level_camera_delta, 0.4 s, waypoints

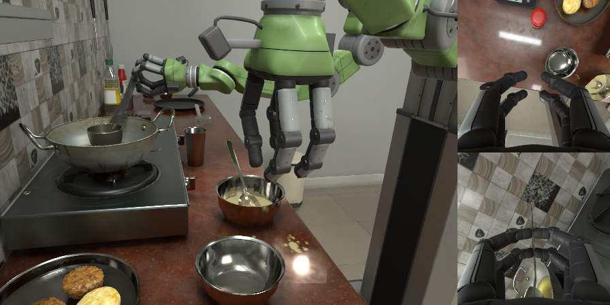R -260 130 944, -100 3 5, 5 87 50, 0, tips 18 -7 129, 18 6 130, -18 7 130, -18 -7 131. L 59 134 344, 0 100 0, -36 0 93, 21, tips 18 18 146, 18 -19 147, -18 -19 147, -18 19 147. Camera 434, 1 35 94, 100 -3 0

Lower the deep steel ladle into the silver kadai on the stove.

R501532500499500500500t500511493i500482486m500480485r500522484 L500500500500500500501t500500500i500500500m500500500r500500500
